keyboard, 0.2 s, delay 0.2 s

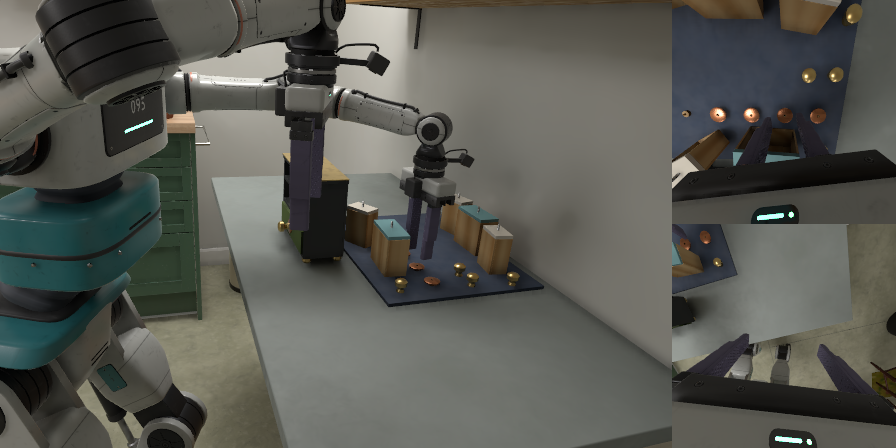R -27 237 690, 0 100 0, -9 0 -100, 128. L 205 439 1021, 0 100 0, 46 0 -89, 45. Base. Camera 497, 2 36 93, 100 -6 0

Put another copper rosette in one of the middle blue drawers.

L> f3
